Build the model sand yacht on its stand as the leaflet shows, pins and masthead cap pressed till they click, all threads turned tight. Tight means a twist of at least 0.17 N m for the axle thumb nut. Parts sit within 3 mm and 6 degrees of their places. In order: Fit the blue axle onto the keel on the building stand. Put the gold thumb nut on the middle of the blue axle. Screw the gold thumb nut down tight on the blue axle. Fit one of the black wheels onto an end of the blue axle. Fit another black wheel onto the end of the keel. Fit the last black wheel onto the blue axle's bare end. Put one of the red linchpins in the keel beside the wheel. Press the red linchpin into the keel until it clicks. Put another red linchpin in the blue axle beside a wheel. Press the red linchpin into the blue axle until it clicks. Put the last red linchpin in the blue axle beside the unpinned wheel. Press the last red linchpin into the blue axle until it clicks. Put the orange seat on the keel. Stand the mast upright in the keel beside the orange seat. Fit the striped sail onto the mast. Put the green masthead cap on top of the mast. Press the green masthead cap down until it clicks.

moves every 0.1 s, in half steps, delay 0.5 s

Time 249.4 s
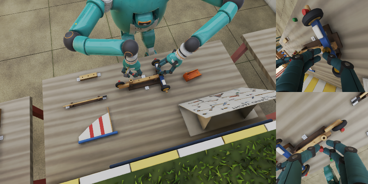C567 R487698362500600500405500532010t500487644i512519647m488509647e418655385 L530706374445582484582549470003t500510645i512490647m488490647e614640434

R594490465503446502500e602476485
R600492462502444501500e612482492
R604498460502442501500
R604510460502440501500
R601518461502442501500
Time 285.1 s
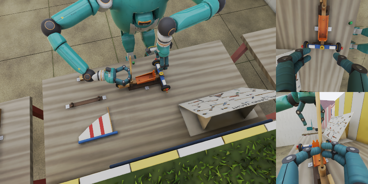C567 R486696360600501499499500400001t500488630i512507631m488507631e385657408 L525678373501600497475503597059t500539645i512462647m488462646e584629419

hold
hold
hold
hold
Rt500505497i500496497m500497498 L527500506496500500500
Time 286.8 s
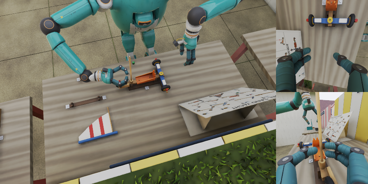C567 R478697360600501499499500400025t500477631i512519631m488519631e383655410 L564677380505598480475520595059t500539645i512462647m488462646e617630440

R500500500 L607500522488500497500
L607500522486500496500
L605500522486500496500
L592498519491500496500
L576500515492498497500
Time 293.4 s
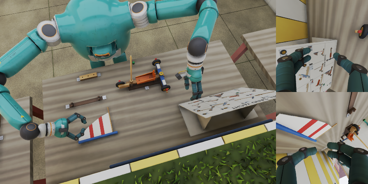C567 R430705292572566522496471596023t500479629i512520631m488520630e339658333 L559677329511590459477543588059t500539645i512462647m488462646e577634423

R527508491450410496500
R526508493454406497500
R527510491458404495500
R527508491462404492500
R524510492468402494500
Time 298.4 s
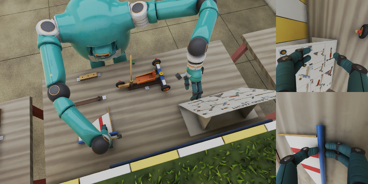C567 R453728284493595531523532408013t500484630i512514631m488514630e408665322 L559677329511590459477543588059t500539645i512462647m488462646e577634423

Rt500512493i500494495m500494495
Rt500513492i500491494m500491494
hold
R500490500t500513492i500489494m500489494
R500474500
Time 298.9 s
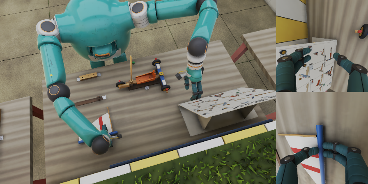C567 R453728284493595531523532408008t500485630i512510631m488510631e408665322 L559677329511590459477543588059t500539645i512462647m488462646e577634423

R500454500
R500442500
R502434504500502500500
R509430508503506499500
R525430521508516498500
R544432538513530499500
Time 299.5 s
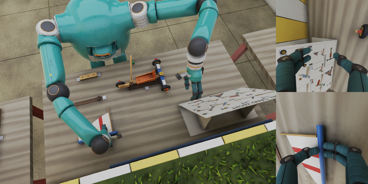C567 R453724284493595531523532408008t500485630i512510631m488510630e407662321 L559677329511590459477543588059t500539645i512462647m488462646e577634423

R559432552517538499500
R560434558520540499500
R559436560523540501500
R558436561526542505500
R556436565529542507500
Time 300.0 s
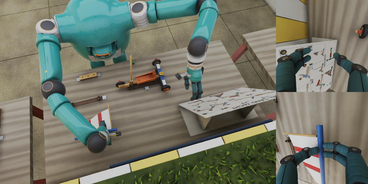C567 R457706287497594535516535408008t500485630i512510631m488510630e408654321 L559677329511590459477543588059t500539645i512462647m488462646e577634423

R553436565531540511500
R550436566535538513500
R548436566535538516500
R543434570537536519500t500514490i500490495m500491495
R540432571541534524500
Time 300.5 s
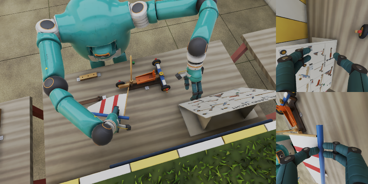C567 R474688303512585551481553417008t500485630i512510631m488510630e413650323 L559677329511590459477543588059t500539645i512462647m488462646e577634423

R535432570544532528500
R533430574546530532500
R526430574549526539500
R521430575552522545500
R513430575556516553500
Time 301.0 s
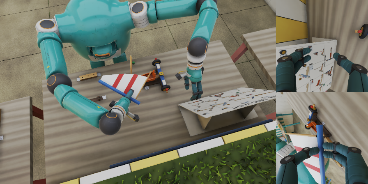C567 R487669322522568570448569450008t500485630i512510631m488510630e417648325 L559677329511590459477543588059t500539645i512462647m488462646e577634423

R506432573556512560500
R497440567554504564500
R490454560550498563500
R490470546542494553500
R489484531531492541500
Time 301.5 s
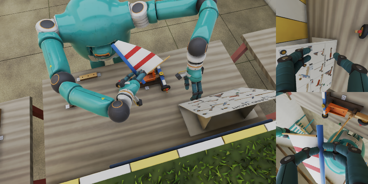C567 R495650342522539589418557495007t500485630i512510631m488510631e421649326 L559677329511590459477543588059t500539645i512462647m488462646e577634423

R492494516517494525500
R497498505508498510500
hold
hold
R491502503498500499500
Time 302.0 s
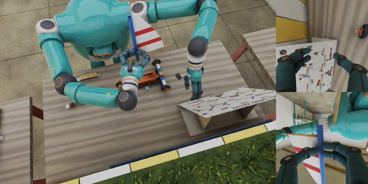C567 R493636358511505599401506510007t500485630i512510631m488510631e421655326 L559677329511590459477543588059t500539645i512462647m488462646e577634423

R478502508
R477502506498500499500e470500488
R481502504
R491500503498500499500
R496500502
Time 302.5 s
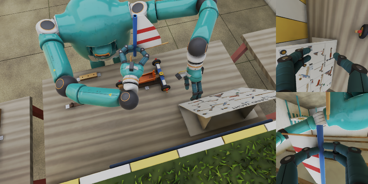C567 R492635359509500600400498509007t500485630i512510631m488510631e420656326 L559677329511590459477543588059t500539645i512462647m488462646e577634423

hold
R500500500
hold
R500504500
R500508500
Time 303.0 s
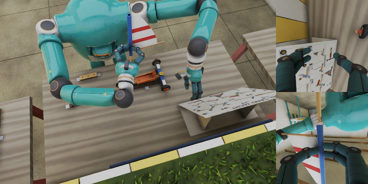C567 R488636361509501600400499509007t500485630i512510631m488510631e415656323 L559677329511590459477543588059t500539645i512462647m488462646e577634423

R501510498
R500508500
R500508500
R500510500
R500512500
R500510500
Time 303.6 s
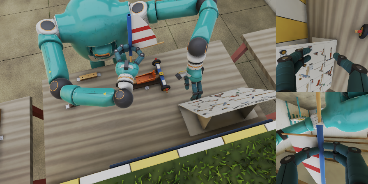C567 R488637361509501600400499509007t500485630i512510631m488510631e415657323 L559677329511590459477543588059t500539645i512462647m488462646e577634423

R498510499
R497510501
R496510500
R496510500
R494510498
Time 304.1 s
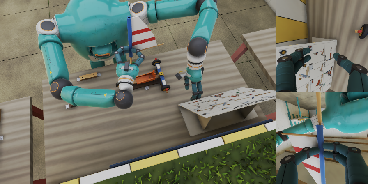C567 R488639361509501600400499509007t500485630i512510631m488510631e414659323 L559677329511590459477543588059t500539645i512462647m488462646e577634423

R494508498
R494508498
R496506500
hold
hold
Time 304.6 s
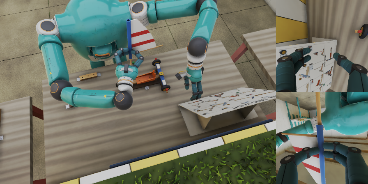C567 R487642361509501600400499509007t500485630i512510631m488510631e413661323 L559677329511590459477543588059t500539645i512462647m488462646e577634423

R500504500
R500518500500502500500
R500536500501504498500
R498550499501506498500
R498560499501506498500
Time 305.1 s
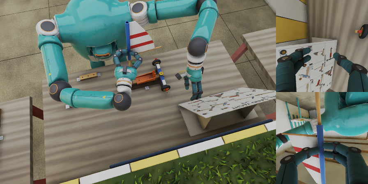C567 R486644361509501600400499509007t500485630i512510631m488510631e412662323 L559677329511590459477543588059t500539645i512462647m488462646e577634423

R500564500501506498500
R500564500
R500562500500504500500
R500564500
R500564500
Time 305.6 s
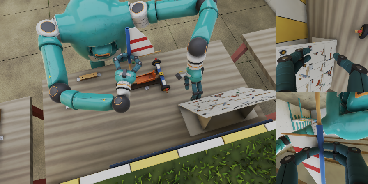C567 R486654360513501599401500513007t500485630i512510631m488510631e408668322 L559677329511590459477543588059t500539645i512462647m488462646e577634423

R500562500
R502560501
R502556501
R500550500
R500546500
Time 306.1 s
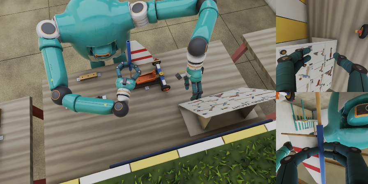C567 R486671361515501599401500515007t500486630i512510631m488510631e406678324 L559677329511590459477543588059t500539645i512462647m488462646e577634423

R500542500
R500534500
R500518500501500498500
hold
R502500501
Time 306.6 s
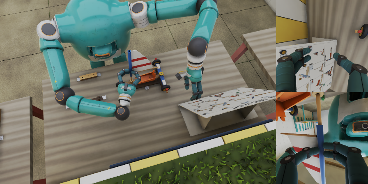C567 R486686361515501599401499515007t500486630i512510631m488510631e406685326 L559677329511590459477543588059t500539645i512462647m488462646e577634423

hold
hold
hold
R500500500
R500504500502502501500
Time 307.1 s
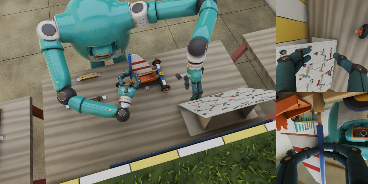C567 R486691361515500599401500515007t500486630i512510631m488510631e407687327 L559677329511590459477543588059t500539645i512462647m488462646e577634423

R500510500504502500500
R500512500
R500510500t500513491i500489494m500490494
R498508499
R497510501
R497510501
R498510499
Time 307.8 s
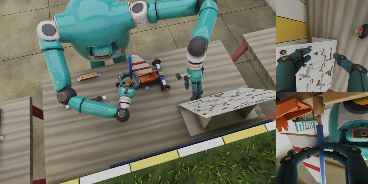C567 R486692360516499599401499516007t500486630i512510631m488510631e407689328 L559677329511590459477543588059t500539645i512462647m488462646e577634423

R498510499
R498510499
R500510500
R500510500
R500510500
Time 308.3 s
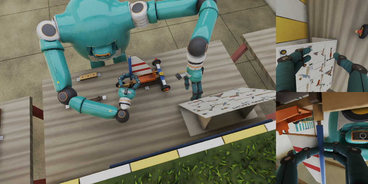C567 R485695360516498599401499516007t500485630i512510631m488510631e407690328 L559677329511590459477543588059t500539645i512462647m488462646e577634423

R500500500
hold
hold
hold
hold
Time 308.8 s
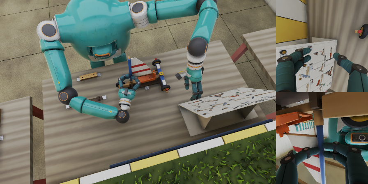C567 R485697360516498599401500516007t500485630i512510631m488510631e407691329 L559677329511590459477543588059t500539645i512462647m488462646e577634423

hold
Rt500509494i500493496m500493496
Rt500502499i500498499m500498499
Rt500499500i500501500m500501500
Rt500497500i500503500m500503500
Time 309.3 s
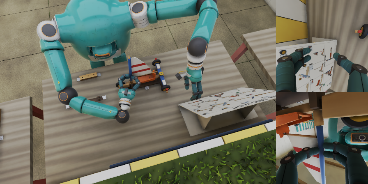C567 R485697360516498599401499516007t500485630i512510631m488510631e407691329 L559677329511590459477543588059t500539645i512462647m488462646e577634423

Rt500496500i500504500m500504500
Rt500492500i500510500m500510500
Rt500492500i500511500m500511500
hold
Rt500498500
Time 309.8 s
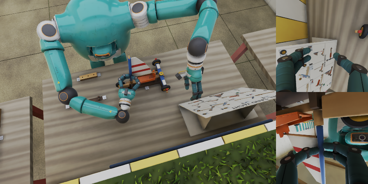C567 R485697360516498599401499516009t500484630i512511631m488511631e407691329 L559677329511590459477543588059t500539645i512462647m488462646e577634423

Rt500500499
hold
hold
hold
hold
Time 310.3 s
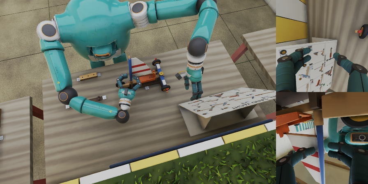C567 R485697360516498599401499516030t500476630i512523631m488523631e407691329 L559677329511590459477543588059t500539645i512462647m488462646e577634423

R499498497
R496500488
R496500473
R494500461
R488496452
R470482450
R455464455
R442452468
R438448479
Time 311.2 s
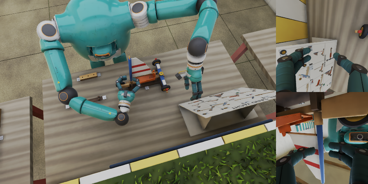C567 R484696355516498599401499516030t500476629i512523631m488523631e408689328 L559677329511590459477543588059t500539645i512462647m488462646e577634423

R443452485
R458462487
R478480493
hold
hold
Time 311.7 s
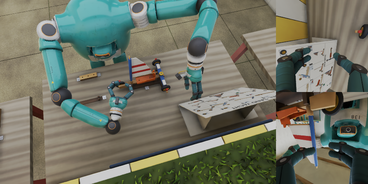C567 R472687345516499599401499516030t500476629i512523631m488523631e398684324 L559677329511590459477543588059t500539645i512462647m488462646e577634423

hold
B498500500
B489499500
B478497500
B473497500
B479498500
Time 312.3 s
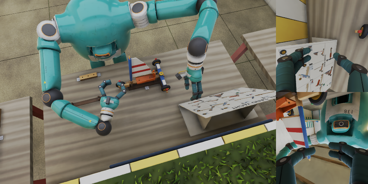C567 R466682343516498599401499516030t500476629i512523631m488523631e392683323 L559677329511590459477543588059t500539645i512462647m488462646e577634423

hold
hold
hold
hold
hold
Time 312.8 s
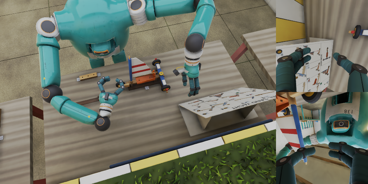C567 R463682352516499599401499516030t500476629i512523631m488523631e389683332 L556677338511590459478543588059t500539645i512462647m488462646e573634432

hold
R501500498
hold
hold
R500472500493498493500t500501500i500499499
